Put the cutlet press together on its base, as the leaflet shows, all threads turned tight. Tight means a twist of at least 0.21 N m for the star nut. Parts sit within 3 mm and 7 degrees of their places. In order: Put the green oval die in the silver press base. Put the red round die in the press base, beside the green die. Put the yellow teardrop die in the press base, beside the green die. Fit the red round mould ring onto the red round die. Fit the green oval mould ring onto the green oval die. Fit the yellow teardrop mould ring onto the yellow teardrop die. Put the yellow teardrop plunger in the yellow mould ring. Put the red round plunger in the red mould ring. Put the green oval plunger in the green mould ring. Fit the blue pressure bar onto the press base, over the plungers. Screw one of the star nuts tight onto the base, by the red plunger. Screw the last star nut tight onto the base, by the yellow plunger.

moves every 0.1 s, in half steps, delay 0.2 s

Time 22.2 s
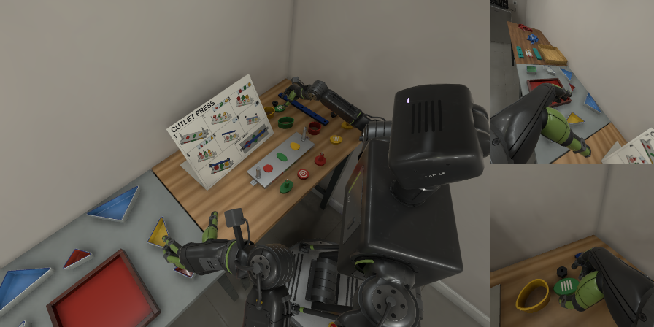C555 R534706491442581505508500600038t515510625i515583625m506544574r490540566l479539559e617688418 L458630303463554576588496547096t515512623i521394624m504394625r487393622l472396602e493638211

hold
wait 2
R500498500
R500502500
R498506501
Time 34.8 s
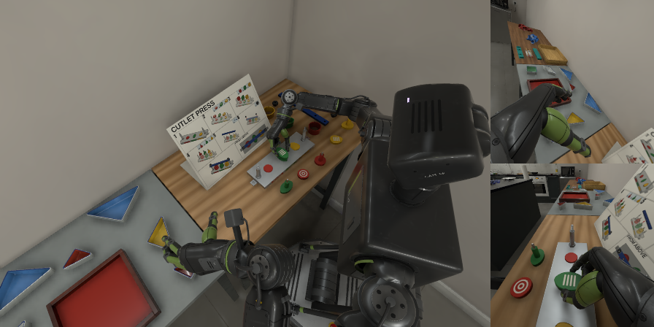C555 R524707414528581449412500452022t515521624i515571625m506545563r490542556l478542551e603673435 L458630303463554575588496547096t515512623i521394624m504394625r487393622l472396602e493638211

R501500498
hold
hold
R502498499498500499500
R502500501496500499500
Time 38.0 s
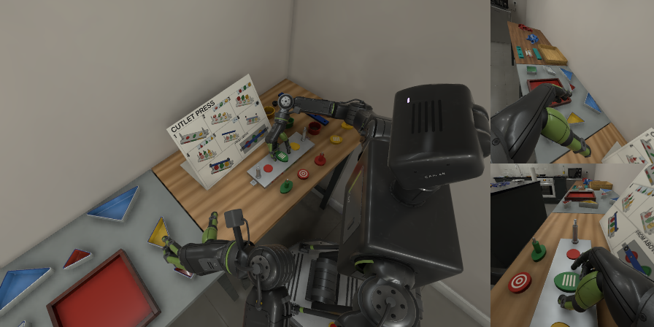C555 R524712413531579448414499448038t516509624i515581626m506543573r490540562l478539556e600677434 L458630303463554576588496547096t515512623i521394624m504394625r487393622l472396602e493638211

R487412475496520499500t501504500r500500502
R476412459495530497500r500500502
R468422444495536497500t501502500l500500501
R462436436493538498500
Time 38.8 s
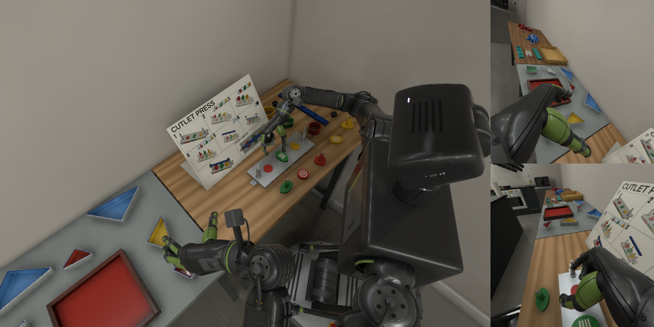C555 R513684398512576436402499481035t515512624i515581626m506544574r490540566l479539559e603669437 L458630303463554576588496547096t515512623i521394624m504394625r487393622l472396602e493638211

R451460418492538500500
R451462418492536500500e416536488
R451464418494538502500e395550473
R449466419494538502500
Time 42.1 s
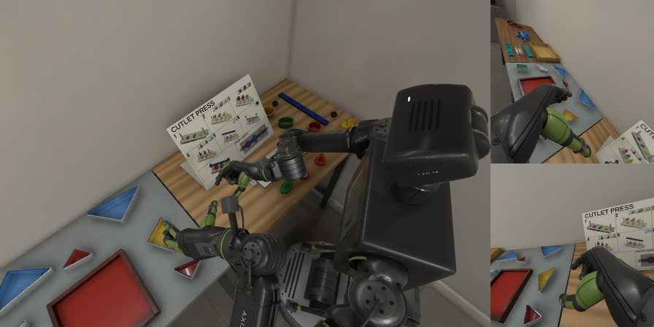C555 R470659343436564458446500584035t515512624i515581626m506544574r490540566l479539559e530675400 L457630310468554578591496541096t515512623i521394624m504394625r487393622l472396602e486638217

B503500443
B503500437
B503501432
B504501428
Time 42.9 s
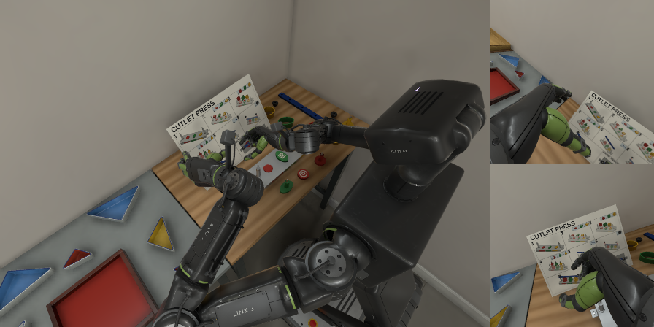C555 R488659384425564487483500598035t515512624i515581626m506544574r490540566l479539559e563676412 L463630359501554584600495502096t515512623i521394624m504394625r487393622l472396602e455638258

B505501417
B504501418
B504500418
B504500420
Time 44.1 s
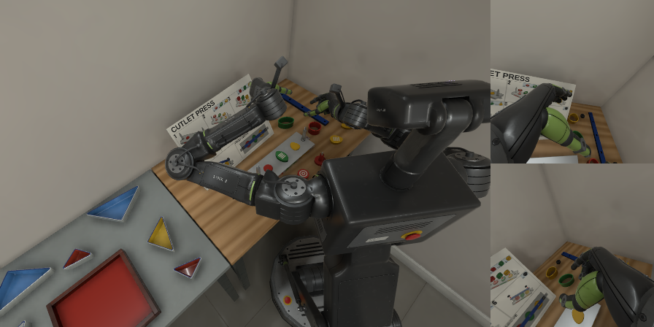C555 R551659428434564538550500587035t515512624i515581626m506544574r490540566l479539559e627675402 L516630425555554564578495438096t515512623i521394624m504394625r487393622l472396602e445638353

B502500464
B502500471
B501500479
B500500488
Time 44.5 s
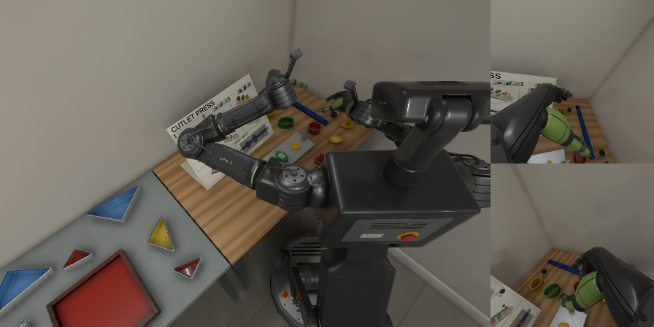C555 R563659431438564545559500581035t515512624i515581626m506544574r490540566l479539559e638675395 L528630432561554558571495429096t515512623i521394624m504394625r487393622l472396602e451638371

B500500495
hold
hold
hold
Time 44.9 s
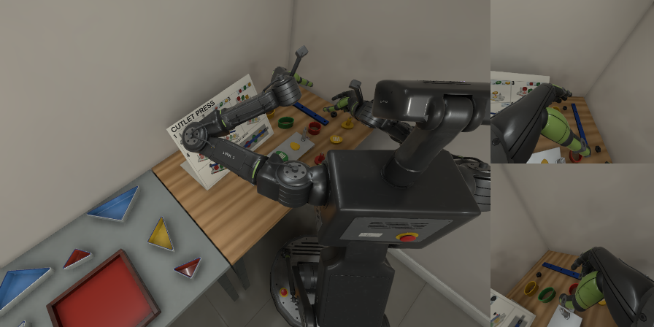C555 R568659431440564548563500578035t515512624i515581626m506544574r490540566l479539559e641675392 L533630434564554555567496426096t515512623i521394624m504394625r487393622l472396602e453638377

hold
hold
R494508479500490500500t500496500i500504500e510498497
R483522459499480498500e517506493
R476542442499472496500e520522482
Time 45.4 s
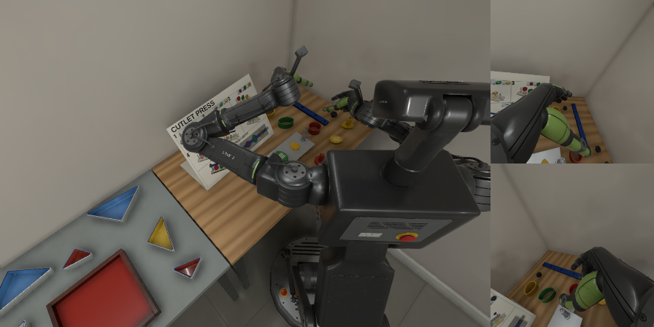C555 R568659432440564548562500578035t515512624i515581626m506544574r490540566l479539559e641675392 L533630434564554555567496426096t515512623i521394624m504394625r487393622l472396602e453638377

R471560433497468497500e525536470
R469570434498466499500e529540463
R470574436499468498500e533540460
R473578439499470496500e530538459
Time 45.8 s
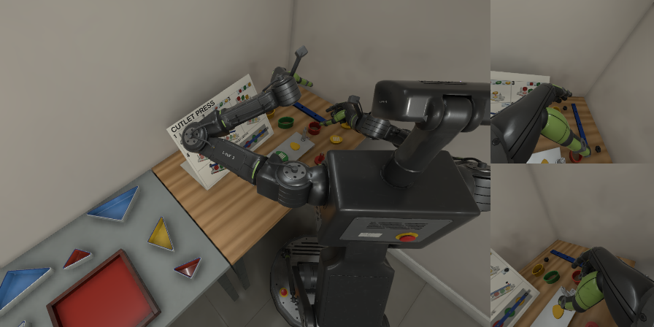C555 R563666422435566537549499587041t515508624i515585626m506544574r490540566l479539559e645680389 L533630434564554555567496426096t515512623i521394624m504394625r487393622l472396602e453638377

R473578439499468496500e532532458
R472580441499470498500e531528461
R472582443499472498500e527524464
R475584447498472499500
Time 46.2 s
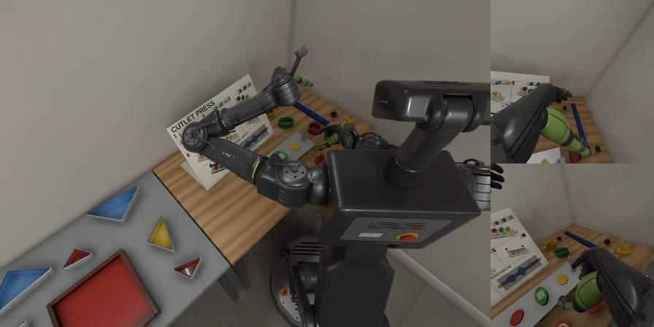C555 R555686406429568518524499597041t515508624i515585626m506544574r490540566l479539559e652688380 L533630434564554555567496426096t515512623i521394624m504394625r487393622l472396602e453638377

R479582452499474498500
R487568468499484498500
R493550483499492498500e510508483
R498526492e505502495
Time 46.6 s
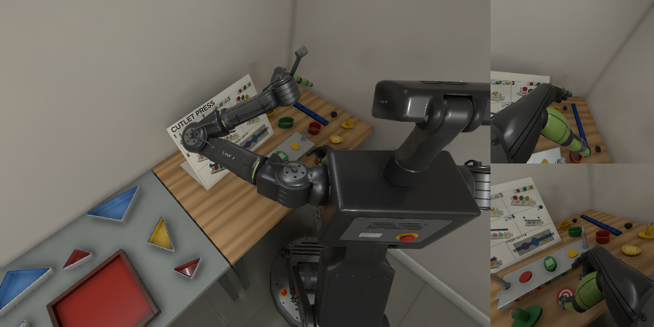C555 R549704394428569503503500600041t515508624i515585626m506544574r490540566l479539559e657693371 L533630434564554555567496426096t515512623i521394624m504394625r487393622l472396602e453638377

R501506498e502500499
hold
hold
hold
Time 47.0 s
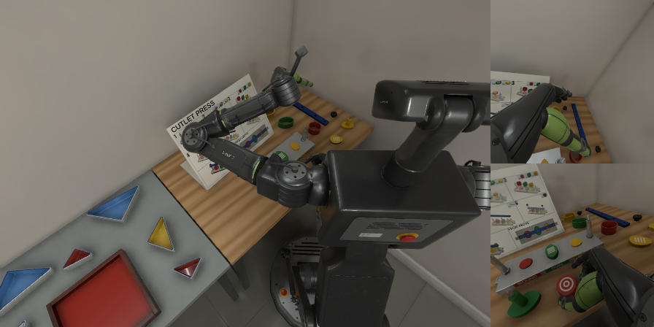C555 R548712392428570500500500600041t515508624i515585626m506544574r490540566l479539559e658695369 L533630434564554555567496426096t515512623i521394624m504394625r487393622l472396602e453638377

hold
hold
R500496500
hold
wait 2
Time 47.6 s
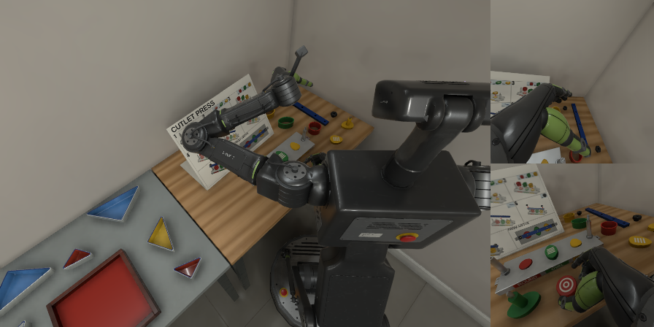C555 R548711392428570500500500600041t515508624i515585626m506544574r490540566l479539559e658694369 L533630434564554555567496426096t515512623i521394624m504394625r487393622l472396602e453638377

R501502498
R501506496
R498508494
R498508494
R497508497
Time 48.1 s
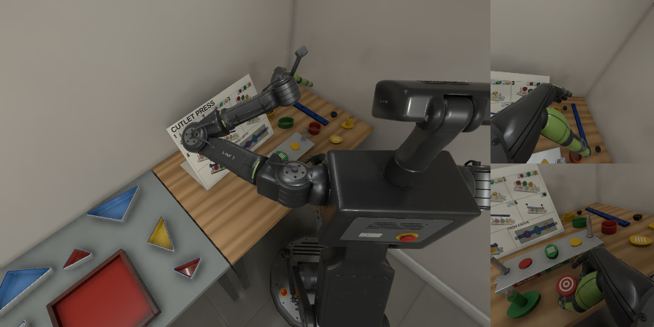C555 R548712392428570500500500600041t515508624i515585626m506544574r490540566l479539559e658695369 L533630434564554555567496426096t515512623i521394624m504394625r487393622l472396602e453638377

R495508497
R495506497
R495506497
R496508499
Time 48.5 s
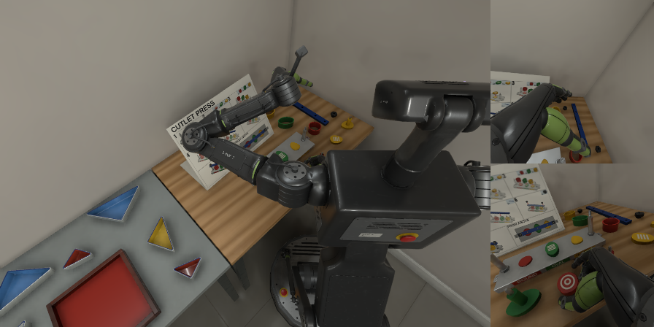C555 R547715391428570500500500600041t515508624i515585626m506544574r490540566l479539559e657696368 L533630434564554555567496426096t515512623i521394624m504394625r487393622l472396602e453638377

R498508499
R501508498
R503510497
R501498498
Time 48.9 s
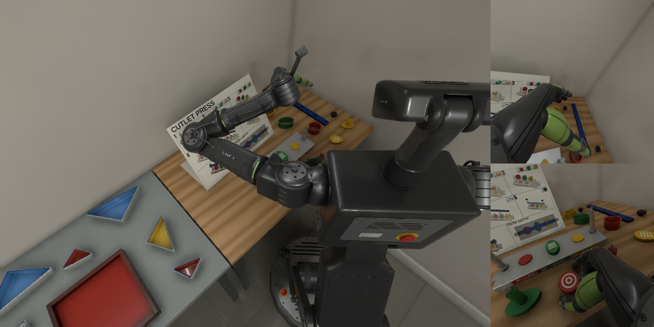C555 R545717391428570500500500600041t515508624i515585626m506544574r490540566l479539559e656697367 L533630434564554555567496426096t515512623i521394624m504394625r487393622l472396602e453638377

hold
hold
R502498499
hold
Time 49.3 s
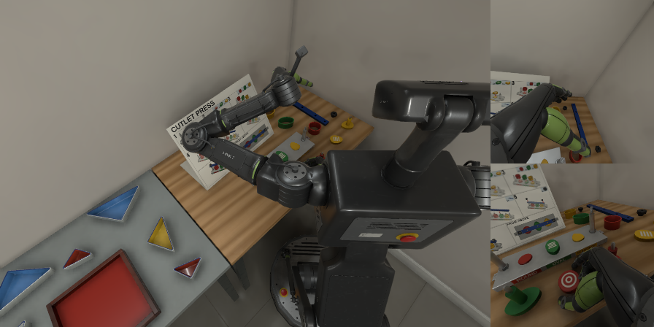C555 R545717391428570500500500600041t516508624i515585626m506544574r490540566l479539559e656697367 L533630434564554555567496426096t515512623i521394624m504394625r487393622l472396602e453638377

hold
Rt500502500
Rt500506500i500496500
hold
Ri500496500
Rt500504500i500496500
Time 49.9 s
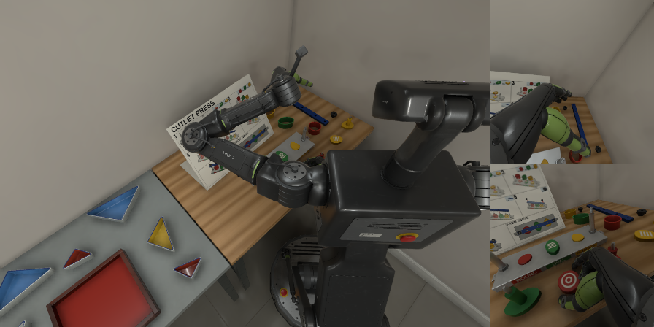C555 R546717391428570500500500600039t515510624i515585626m506544574r490540566l479539559e656697367 L533630434564554555567496426096t515512623i521394624m504394625r487393622l472396602e453638377

Ri500495500
Rt500503500i500495500
Rt500503500i500495500
Rt500504500i500495500
Rt499502500i500497500
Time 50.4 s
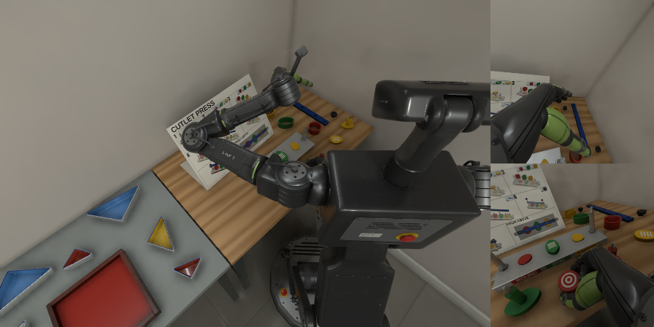C555 R546717391428570500500500600029t516516624i515577626m506544574r490540566l479539559e656697367 L533630434564554555567496426096t515512623i521394624m504394625r487393622l472396602e453638377

Rt500507499i501493499m500500498r500500499l500500499
Rt500512498i501488497m500500497r500500497l501500497
Rt500513498i501487497m500500497
Rt500514498i501486498m500500497r500500497
Ri501487498m500500497r500500497l501500497
Rm500500497
Rm500500497r500500497
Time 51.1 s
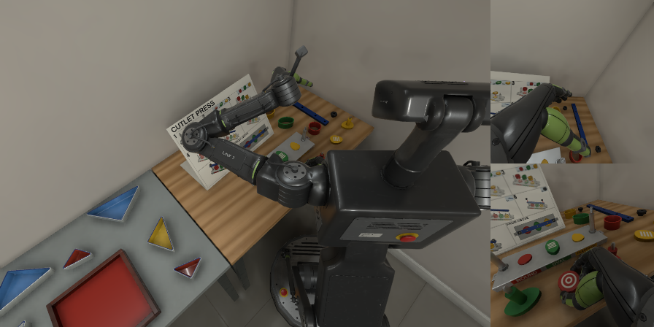C555 R546717391428570500500500600027t516517624i515574625m506544571r490540563l479539557e656697367 L533630434564554555567496426096t515512623i521394624m504394625r487393622l472396602e453638377

Rm500500497r500500497l500500498
R498484499
R492462500m500500497r500501498l500501498
R466452505
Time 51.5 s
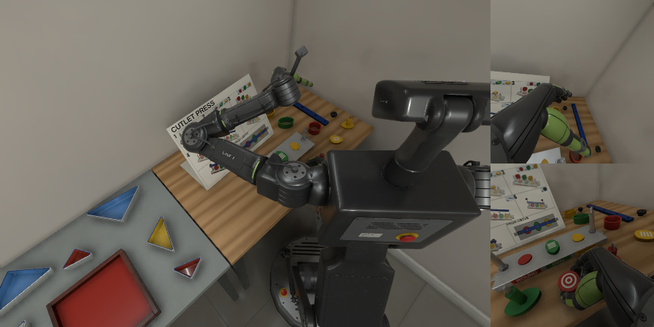C555 R546717391428570500500500600027t515517624i515574625m506544566r491540559l479539553e656697367 L533630434564554555567496426096t515512623i521394624m504394625r487393622l472396602e453638377

R437456511e426496539
R417466514m500501498r499501499l500501499e407496540
R409478516e404496528
R407490517e405496518
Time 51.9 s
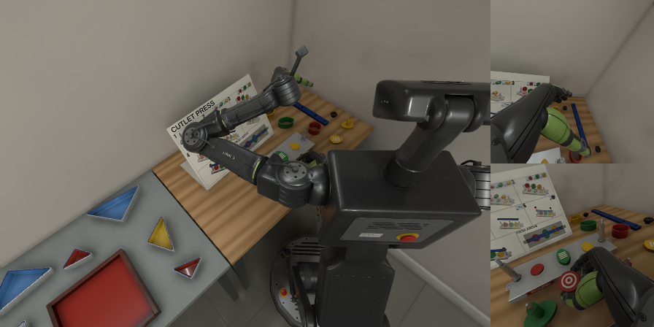C555 R535707394428570500500500600027t515517624i515574625m506544564r491541558l479540552e646697372 L533630434564554555567496426096t515512623i521394624m504394625r487393622l472396602e453638377

R409498516r500501499l500501499e411488516
R425506512e430476523
R448512508e454478521
R472510505
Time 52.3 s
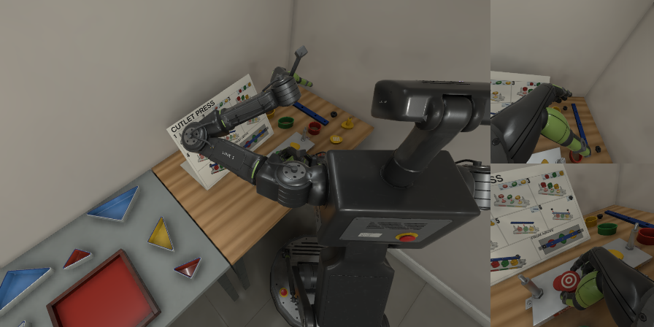C555 R515706398428570499500500600027t515517624i515574625m506545563r490542557l478541551e625695377 L533630434564554555567496426096t515512623i521394624m504394625r487393622l472396602e453638377

R492504500
R501498498
hold
hold
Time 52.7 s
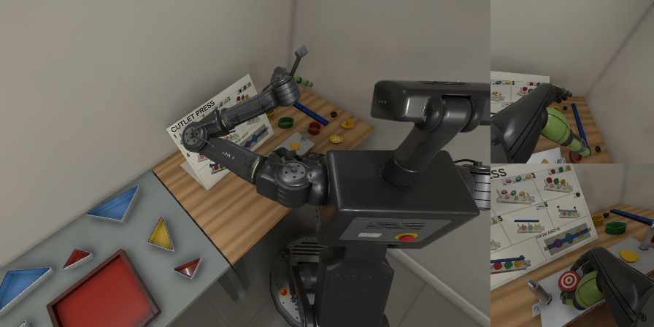C555 R509708399428570500500500600027t515517624i515574625m506545563r490542556l478542551e619692380 L533630434564554555567496426096t515512623i521394624m504394625r487393622l472396602e454638377

R501500498
R501504496
R501508496
R503508497
R503508497
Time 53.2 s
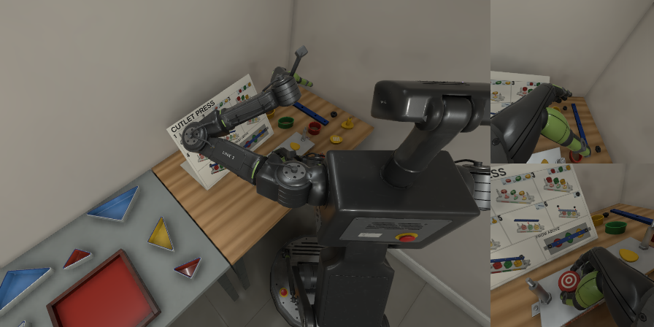C555 R509709399428570500500500600027t515517624i515574625m506545563r490542556l478542551e619693379 L533630434564554555567496426096t515512623i521394624m504394625r487393622l472396602e454638377

R501510498
R501510498
R501506498
hold
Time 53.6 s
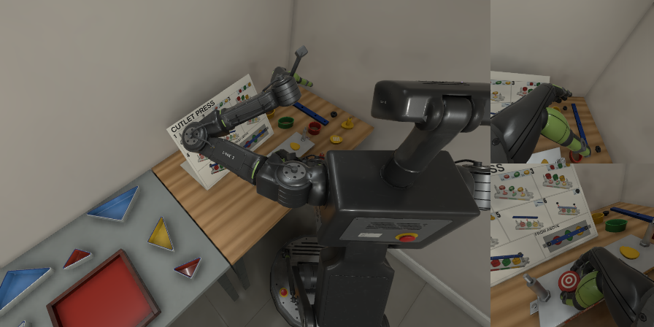C555 R509711399428570500500500600027t515517624i515574625m506545563r490542556l478542551e619694378 L533630434564554555567496426096t515512623i521394624m504394625r487393622l472396602e454638377

hold
Rt501508499i501493499r500501500
Rt500501500i500499500r500501500
Rt500498500i500502500r500499500
Rt500496500i500504500r500499500
Rt499491500i499510500m500499502r500499502l500499501
Rt499490500i500512500m500499506l501497503
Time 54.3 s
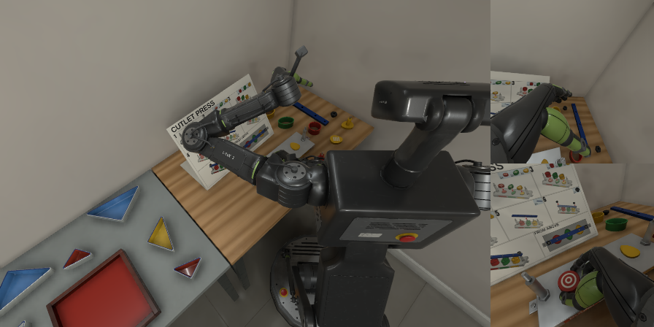C555 R509712399428570500500500600030t516515624i515576625m506545563r490542556l478542551e620694378 L533630434564554555567496426096t515512623i521394624m504394625r487393622l472396602e454638377

Rt499490500i500512500m500500507r500499506l500498505
Rt499493499i500508499m500500506r500499504
Rt498496499m500500506l500500503
Rt499502500i499500500r500500505l501500505
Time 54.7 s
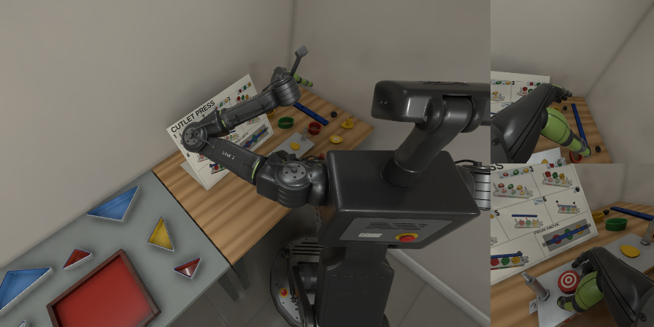C555 R509712399428570500500500600045t516506625i515588626m506544569r490541560l478539554e619694378 L533630434564554555567496426096t515512623i521394624m504394625r487393622l472396602e454638377

R504488499t499509501i500492501m500500502r500500503l501500503
R509466502499500498500t499515500i500487500m500500497r500501499l500501499e498484515
R523446508500504494500t500515500i501486500r500500497l501500497e502472529
R549442520500508485500t500497500i500503500m500500502r500500502l500500501e513450548
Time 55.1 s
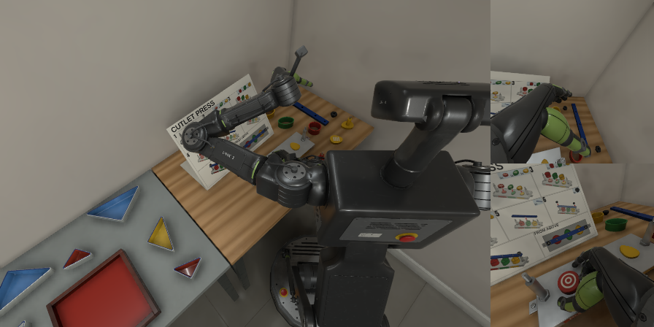C555 R510711399428570500500500600041t515509625i515586626m506544573r490540565l479539559e620694378 L533630434564554555567496426096t515512623i521394624m504394625r487393622l472396602e454638377

R571452531501510479500r500500502l500500502e527432561
R583462538499512475500r500500502l500500502e535426559
R587472538497514474500m500500501r500500502l500500501e536442542
R588478540497514474500e536458525
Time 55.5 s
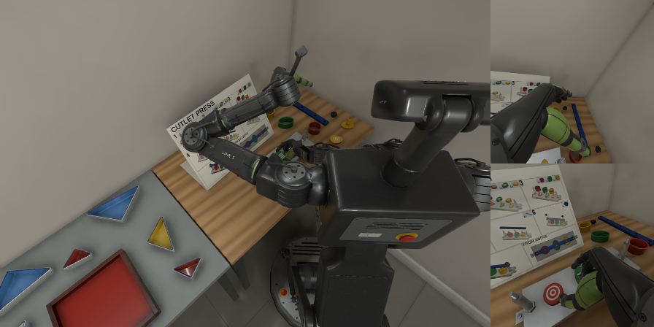C555 R521700404437578504506500600038t515510625i515584626m506544574r490541565l479539558e623684388 L533630434564554555567496426096t515512623i521394624m504394625r487393622l472396602e454638377

R588486540497514474500l500500501e536466517
R588490540496516472500e537470515
R586494543496516472500e537472513
R586498541495514474500e538474508
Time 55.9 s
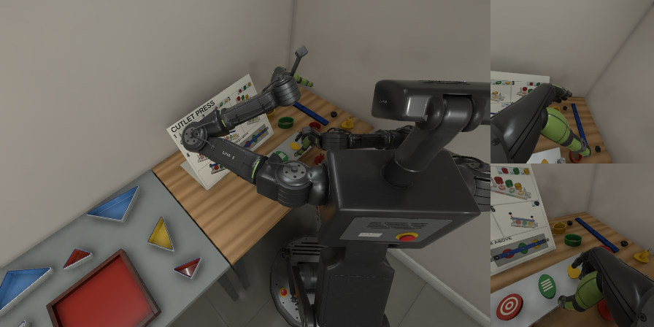C555 R541697413454589508517500599041t515508625i515586626m506544574r491540566l479539559e632674394 L533630434564554555567496426096t515512623i521394624m504394625r487393622l472396602e453638377

R586502543493514475500e539476506
R588506542493514475500e538476504
R586512541493514475500e536476503
R584518541493514475500
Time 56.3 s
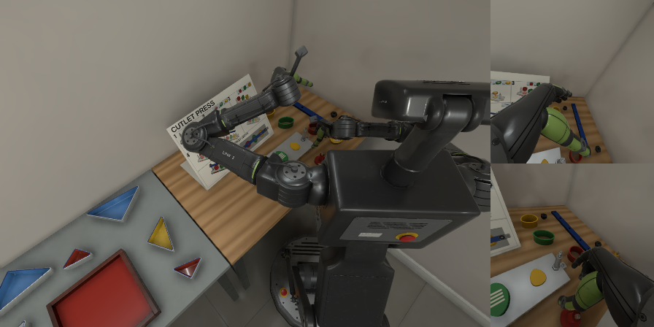C555 R561697423473596507528501596041t515508625i515586626m506544574r491540566l479539560e641668396 L533630434564554555567496426096t515512623i521394624m504394625r487393622l472396602e453638377

R582526542491514475500
R579536539492514477500
R564542530493512481500
R540542518497506488500
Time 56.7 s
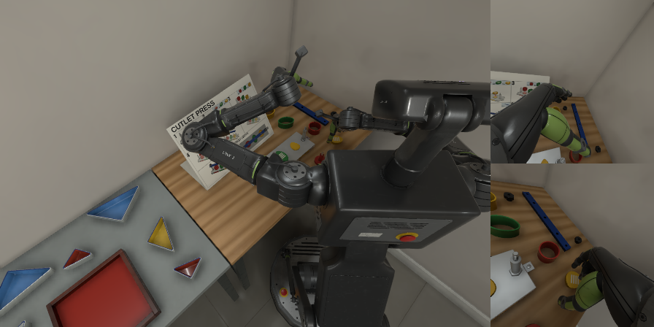C555 R580703432492600503538501593041t515508625i515586626m506544574r491540566l479539560e649664396 L533630434564554555567496426096t515512623i521394624m504394625r487393622l472396602e453638377

R519532507498502494500
R506514500
hold
hold
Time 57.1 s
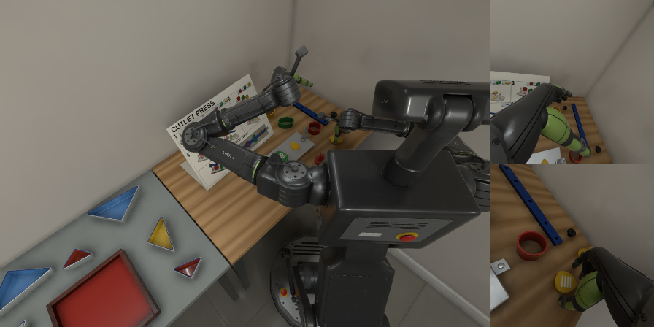C555 R588711436500600499542501591041t515508625i515586626m506544574r491540566l479539560e652666394 L533630434564554555567496426096t515512623i521394624m504394625r487393622l472396602e453638377

hold
R501500498
R501504498
R499508498
R498510499
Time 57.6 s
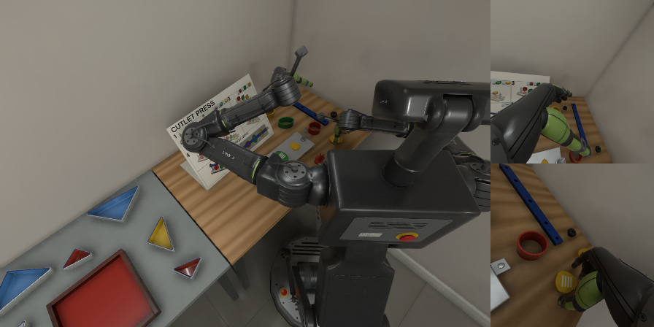C555 R588711436500600500542500591041t515508625i515586626m506544574r491540566l479539560e652666394 L533630434564554555567496426096t515512623i521394624m504394625r487393622l472396602e453638377

R499510498
R501510498
R503510497
R503510497
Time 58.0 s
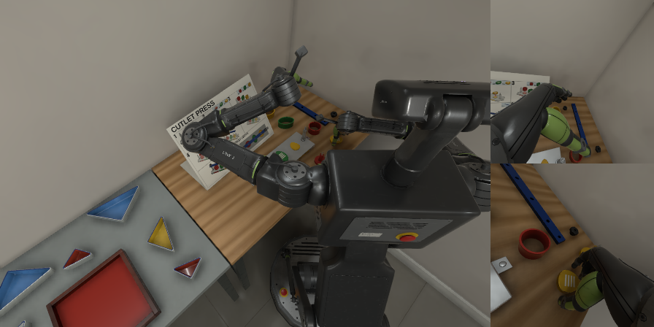C555 R587714436500600500542500591041t515508625i515586626m506544574r491540566l479539560e651668394 L533630434564554555567496426096t515512623i521394624m504394625r487393622l472396602e453638377

R502508499
R502508499e498498501
R501498498
hold
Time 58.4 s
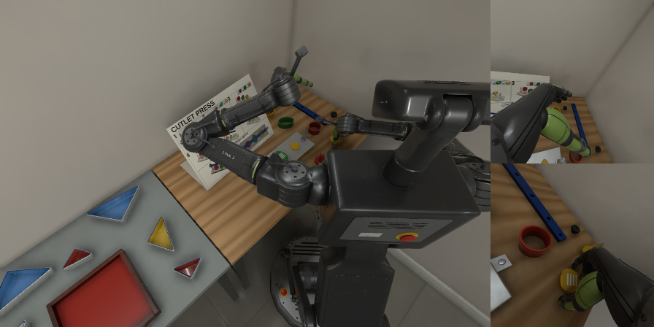C555 R587716436500600500542500591041t515508625i515585626m506544574r491540566l479539560e652669393 L533630434564554555567496426096t515512623i521394624m504394625r487393622l472396602e453638377

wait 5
Rt500504500i500496500
hold
Ri500496500
Rt500503500i500495500
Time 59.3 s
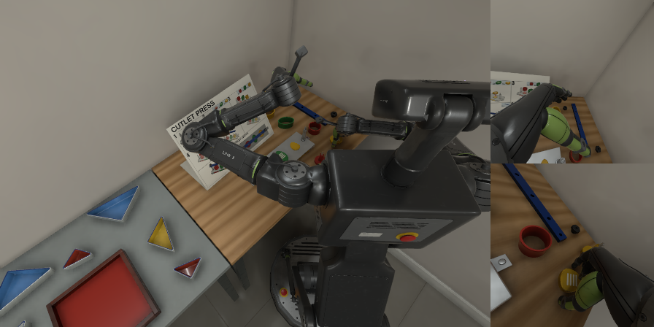C555 R587716436500600500542500591040t515509625i515585626m506544574r491540566l479539560e652668393 L533630434564554555567496426096t515512623i521394624m504394625r487393622l472396602e453638377

Rt500503500
Rt500503500i500495500
R501498498t500503500i500495500
Rt500504500i500495500
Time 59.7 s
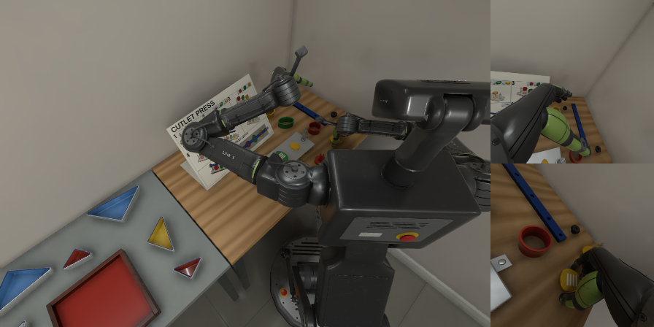C555 R587716436500600500542500591033t515514625i515580626m506544574r491540566l479539560e652668393 L533630434564554555567496426096t515512623i521394624m504394625r487393622l472396602e453638377

Rt500504500i500494500
Rt500499500i500498500
Rt500504499i501494499m500500499r500500499l500500499
Rt500510498i501489498m500500497r500500497l500500497
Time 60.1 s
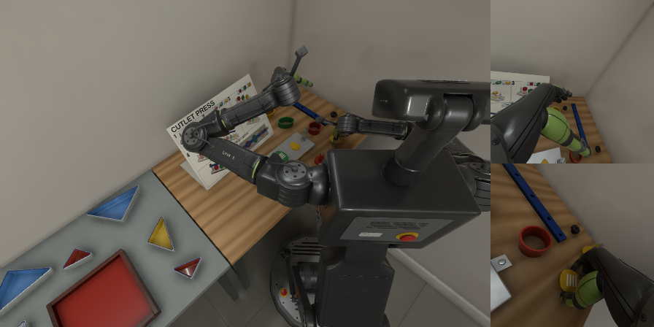C555 R587716436500600500542500591029t515516625i515576626m506544574r491540566l479539560e652668393 L533630434564554555567496426096t515512623i521394624m504394625r487393622l472396602e453638377

Rt501514498i501487498l501500497
Ri501488498m500500497r500500497
Rt501514498i502486498m500500497r499500497l501501498
Rm500500497l500500498
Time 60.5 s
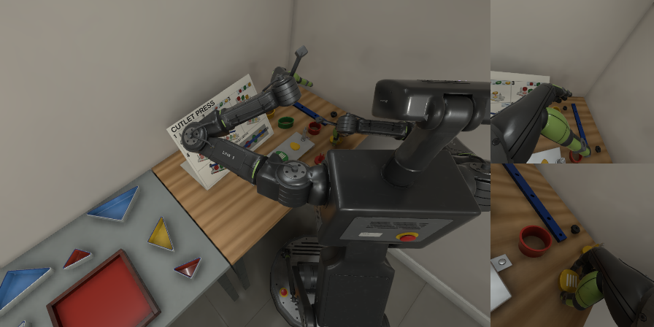C555 R587716436500600500542500591027t515517624i515575625m506544572r491540564l479539557e652668393 L533630434564554555567496426096t515512623i521394624m504394625r487393622l472396602e453638377

Rm500500497r500500497l500500498
Rm500500497r500500497l500500498
hold
Rm500500497r500501497l500501498
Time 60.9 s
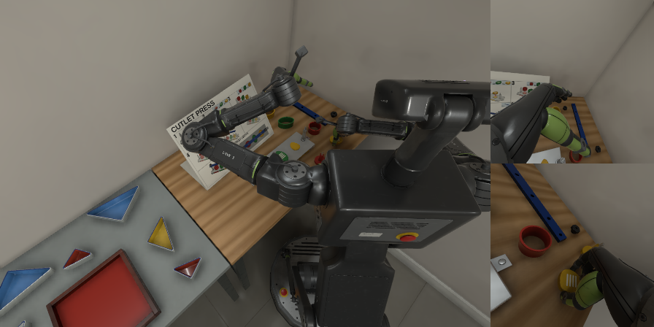C555 R587716436500600500542500591027t515517624i516574626m506544568r490540561l479540555e652668393 L533630434564554555567496426096t515512623i521394624m504394625r487393622l472396602e453638377

hold
hold
Ri501487497m500501498r500501498l500501499
R501500498
hold
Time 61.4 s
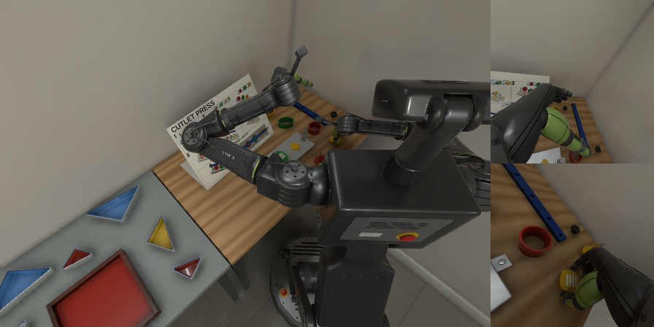C555 R587716436500600500542500591027t515517624i516574626m506544565r490541557l478541552e652668393 L533630434564554555567496426096t515512623i521394624m504394625r487393622l472396602e453638377

Rr499502499
R501492498
R501468498
R499440498502496499500
